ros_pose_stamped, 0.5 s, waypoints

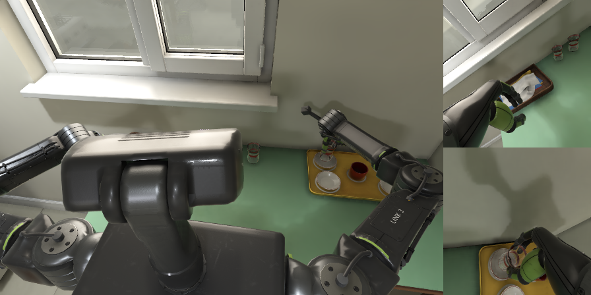R 642 -330 93, 4 4 -100, 79 -62 1, 35, tips 15 18 124, 24 69 125, 6 68 125, -10 43 56, -22 42 51. L 409 317 180, 2 -12 -99, -100 5 -2, 21, tips 15 -29 124, 23 -65 126, 7 -65 125, -10 -40 66, -21 -39 60. Base. Camera -108 -97 819, 68 16 -71, 17 -98 -5
right_pose: {position: {x: 0.6420, y: -0.3299, z: 0.0934}, orientation: {x: -0.898, y: -0.438, z: -0.028, w: 0.011}}
right_gripper: {position: 0.0355}
right_thumb: {thumb_x: 0.0152, thumb_y: 0.0183, thumb_z: 0.1242}
right_index: {index_x: 0.0236, index_y: 0.0694, index_z: 0.1254}
right_middle: {middle_x: 0.0057, middle_y: 0.0681, middle_z: 0.1255}
right_ring: {ring_x: -0.0098, ring_y: 0.0428, ring_z: 0.0557}
right_little: {little_x: -0.0216, little_y: 0.0418, little_z: 0.0511}
left_pose: {position: {x: 0.4092, y: 0.3173, z: 0.1803}, orientation: {x: 0.686, y: -0.725, z: 0.050, w: 0.037}}
left_gripper: {position: 0.0209}
left_thumb: {thumb_x: 0.0151, thumb_y: -0.0288, thumb_z: 0.1242}
left_index: {index_x: 0.0235, index_y: -0.0648, index_z: 0.1256}
left_middle: {middle_x: 0.0067, middle_y: -0.0645, middle_z: 0.1252}
left_ring: {ring_x: -0.0099, ring_y: -0.0400, ring_z: 0.0662}
left_little: {little_x: -0.0214, little_y: -0.0391, little_z: 0.0596}
base: {forward: 0.0000, left: 0.0000, turn_left: 0.000}

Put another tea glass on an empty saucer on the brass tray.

right_pose: {position: {x: 0.6413, y: -0.3317, z: 0.0758}, orientation: {x: -0.898, y: -0.438, z: -0.028, w: 0.011}}
right_gripper: {position: 0.0216}
right_thumb: {thumb_x: 0.0162, thumb_y: 0.0310, thumb_z: 0.1224}
right_index: {index_x: 0.0228, index_y: 0.0636, index_z: 0.1243}
right_middle: {middle_x: 0.0056, middle_y: 0.0615, middle_z: 0.1235}
right_ring: {ring_x: -0.0099, ring_y: 0.0430, ring_z: 0.0553}
right_little: {little_x: -0.0209, little_y: 0.0413, little_z: 0.0511}
left_pose: {position: {x: 0.4095, y: 0.3171, z: 0.1802}, orientation: {x: 0.685, y: -0.726, z: 0.052, w: 0.039}}
left_gripper: {position: 0.0206}
left_thumb: {thumb_x: 0.0150, thumb_y: -0.0282, thumb_z: 0.1243}
left_index: {index_x: 0.0232, index_y: -0.0654, index_z: 0.1257}
left_middle: {middle_x: 0.0068, middle_y: -0.0646, middle_z: 0.1255}
left_ring: {ring_x: -0.0099, ring_y: -0.0399, ring_z: 0.0662}
left_little: {little_x: -0.0210, little_y: -0.0391, little_z: 0.0594}
